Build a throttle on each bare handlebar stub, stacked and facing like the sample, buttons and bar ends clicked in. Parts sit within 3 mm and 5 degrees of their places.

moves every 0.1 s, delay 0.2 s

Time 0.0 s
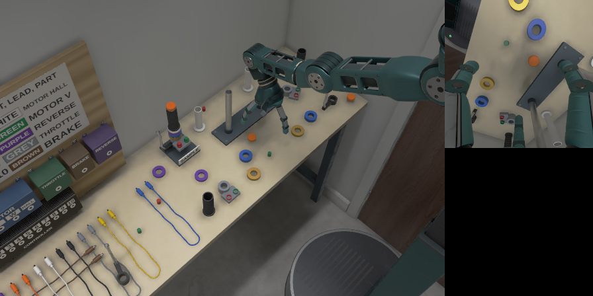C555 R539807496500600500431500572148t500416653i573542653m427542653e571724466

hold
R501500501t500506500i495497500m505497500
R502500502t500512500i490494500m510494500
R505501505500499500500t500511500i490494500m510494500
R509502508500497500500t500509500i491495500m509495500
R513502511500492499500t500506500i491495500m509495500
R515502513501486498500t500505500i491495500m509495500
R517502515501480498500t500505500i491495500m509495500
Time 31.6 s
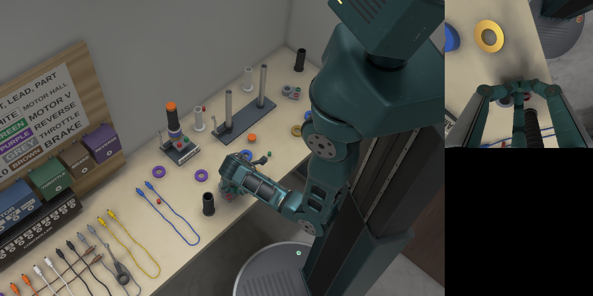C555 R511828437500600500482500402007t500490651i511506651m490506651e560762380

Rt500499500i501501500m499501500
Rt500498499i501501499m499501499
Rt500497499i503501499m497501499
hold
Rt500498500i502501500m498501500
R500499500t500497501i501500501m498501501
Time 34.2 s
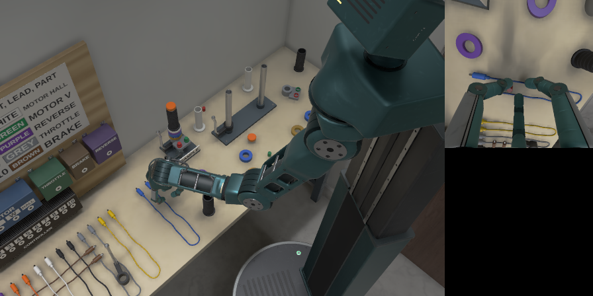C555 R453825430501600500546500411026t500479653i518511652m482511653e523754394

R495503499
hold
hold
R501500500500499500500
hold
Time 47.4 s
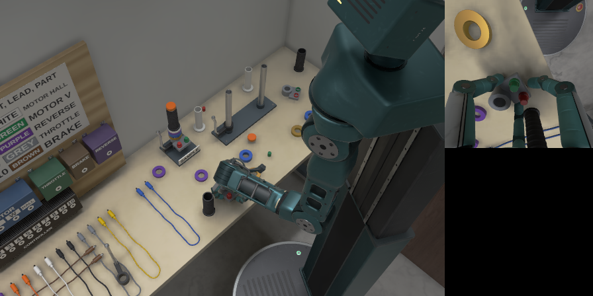C555 R509831434499600500472500404053t500461652i523513649m466520652e559762381

R498480516
R497475522
R497469529500500499500
R497465533
R497464535
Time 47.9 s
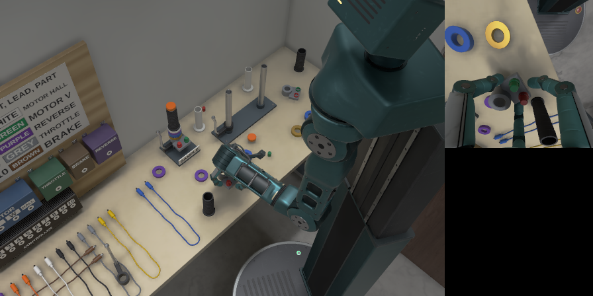C555 R508819442499600500472500404053t500461652i523513649m466520652e556762383

R497463536
R496462536
R496462536
R496463537501499500500
R496464537
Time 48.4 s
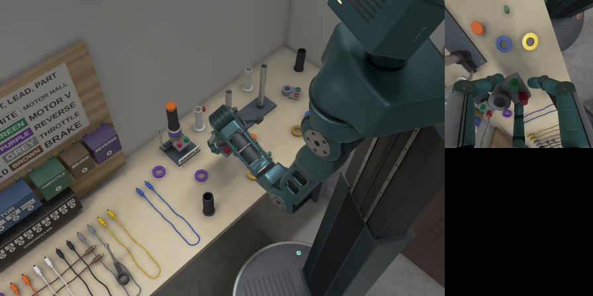C555 R506800461500600500472500404053t500461652i523513649m466520652e545760395

R496464536
R497465535
R497470533
R497475528
R498480522
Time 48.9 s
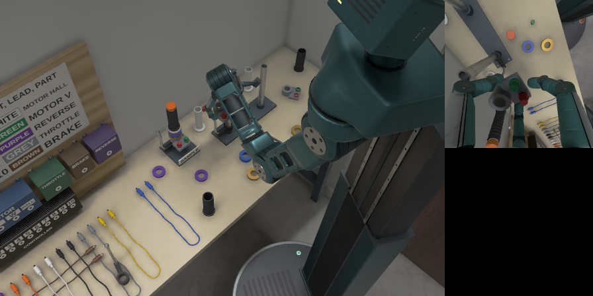C555 R505782479500600500473500404053t500461652i523513649m466520652e535754413

R498485516
R499491510
R499496505
hold
hold
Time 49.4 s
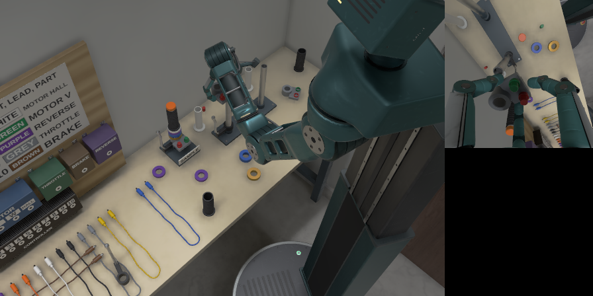C555 R504772490500600500473500404053t500461652i523513649m466520652e530747424

R500499499
hold
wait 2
R502500501
R504501502
R510501505499500500500
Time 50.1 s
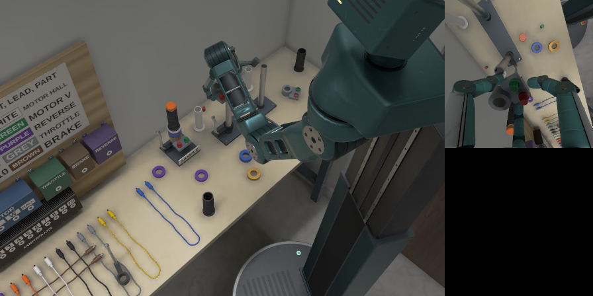C555 R503772490500600501473501404053t500461652i523513649m466520652e530747424

R515502507498500499500
R518503510498500498500
R517506510498500497500
R512508506
R505509502
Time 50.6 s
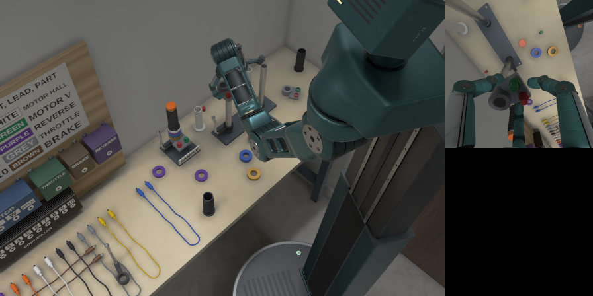C555 R509773493501600498473499404053t500461652i523513649m466520652e532746426

R501509500500500500500
R500509500
R501512499501500501500
R501515499502500502500
R501519499503500503500
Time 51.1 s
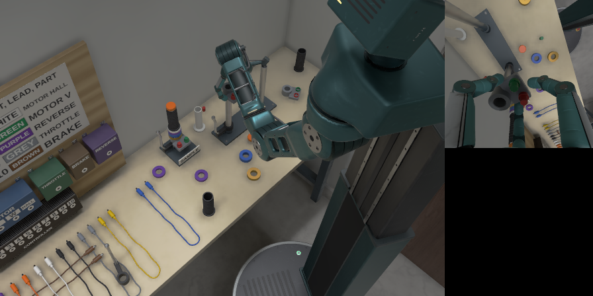C555 R512778495503600497473498404053t500461652i523513649m466520652e534747426

R501523499504500504500
R501525499507500506500
R501526498509500509500
R501527498511500511500
R502528498512500511500
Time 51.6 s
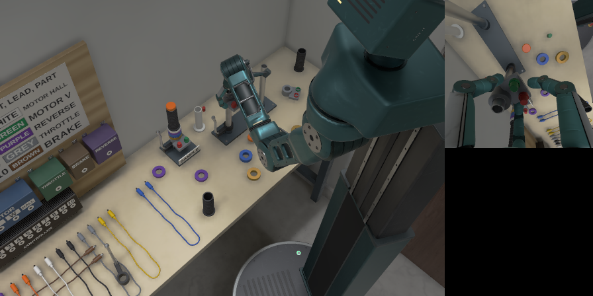C555 R513789495497600504473503404053t500461652i523513649m466520652e538752419

R501528498510500509500
R501529499507500507500
R501533499
R500535499
R500533499
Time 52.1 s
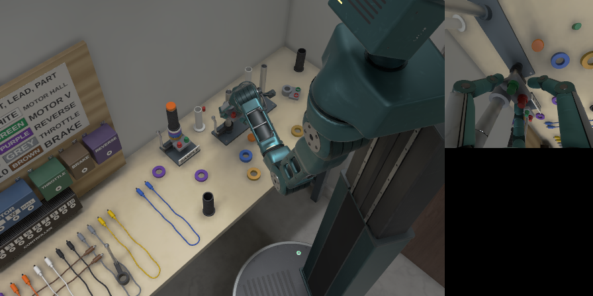C555 R513804495479596521472515405053t500461652i523513649m466520652e546758406

R500530500
R500523499
R500515499
R500509499
R500505500
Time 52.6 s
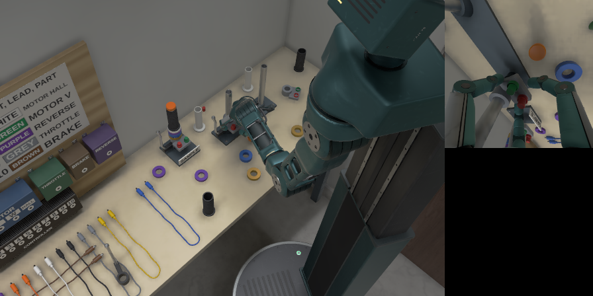C555 R513820494478595522472515405053t500461652i523513649m466520652e546758405

R500503500500500500500
hold
hold
Rt500504499m505497499
R500500500t500501500m501500500
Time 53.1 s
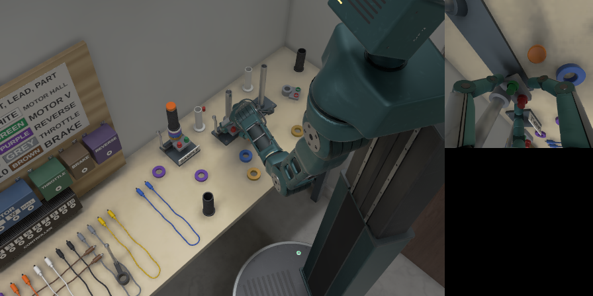C555 R513822495478595522471515405053t500461652i523513649m466520652e546758406

Rt500499500i501501500m499500500
Rt500498500i502501500m499501500
Rt500498500i503502500m498501500
Rt500497500i503502500m498501500
Rt500493500i511507502m494503500
Rt500495500i513507502m496502500
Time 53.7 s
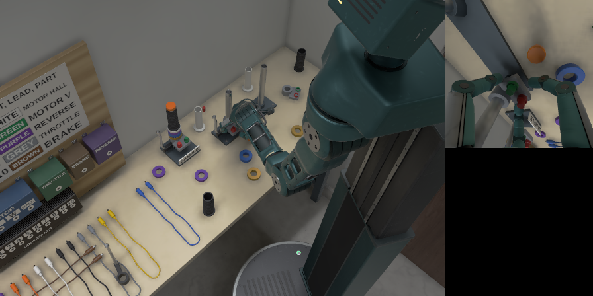C555 R513823494479595522471515405058t500458652i524514649m464521652e546758406

Rt500498500i512507502
hold
hold
Ri502501501
hold
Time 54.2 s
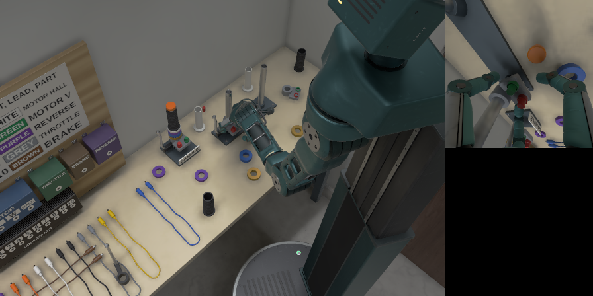C555 R513822495479595522471515405075t500454652i538522652m460523652e546758406

hold
R501499499
R502496498t500503500i497499500m502499500
R504491495t500508500i493496500m507496500
R506485492t500512500i489494500m510494500
R506480486t500512500i489494500m510494500
R505478480t500512500i489494500m510494500
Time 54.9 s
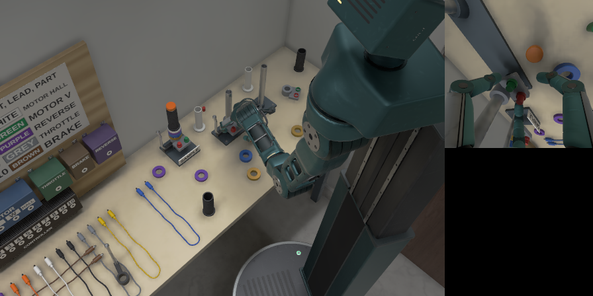C555 R514820493479595522471515405067t500459652i536521653m463521652e547759404

R499482472501500500500t500512500i489494500m510494500
R491489465t500504500i496498500m505497500
R485496459t500504499i494496498m506497498
R481502456t500502500i497499500m502499500
R481505459499500500500t500501500i499499500m501500500
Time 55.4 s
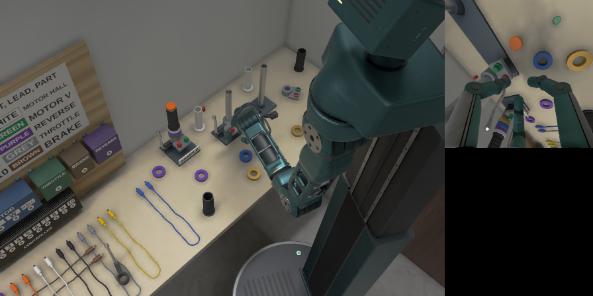C555 R513811479478595523471517406037t500474652i523513653m476514652e551761392

R483505465t500503499i496498498m504498499
R487504473t500501500i499499500m501499500
R491503480i499499500
R494502488t500503499i496497499m504498499
R497501494t500501501i500500501m500500501
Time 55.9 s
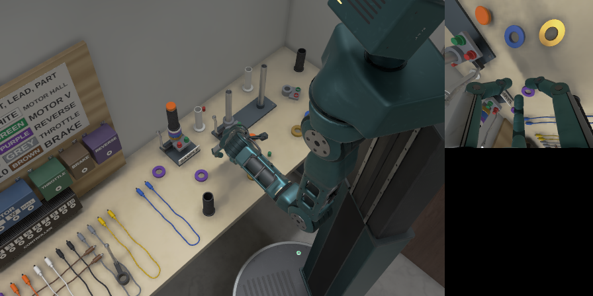C555 R505813460479595523471516406029t500477652i519511652m480512652e557762382

R499501497t500501500i499499500m501499500
Rt500504499i495497498m505497498
Rt500499500i501501500m500500501
Rm499501501
B501500499
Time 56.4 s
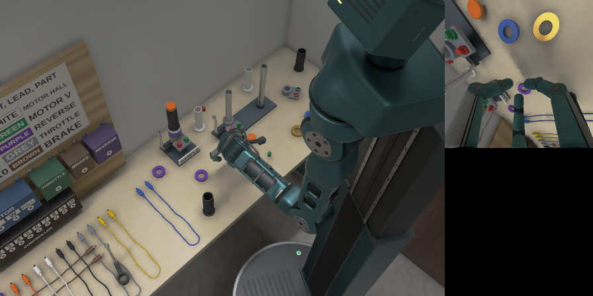C555 R503813457479595522471516406022t500480651i515509651m483510651e558762381

B505500491
B513500475
R499500501 B522499458
B530499445
B535498437
